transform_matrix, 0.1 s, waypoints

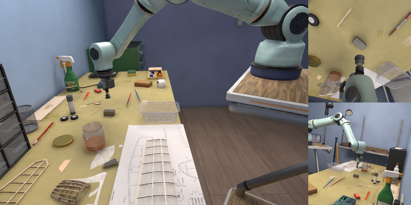R 856 286 91, 0 0 -100, -11 -99 0, 40. Camera 237 812 398, 53 -75 -39, -83 -56 -3
matrix: 0.994 -0.108 0.001 0.856 -0.108 -0.994 0.000 0.286 0.001 0.000 -1.000 0.091; gripper: 0.040

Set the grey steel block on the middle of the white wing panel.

matrix: 0.994 -0.108 0.006 0.857 -0.108 -0.994 0.003 0.286 0.005 -0.004 -1.000 0.078
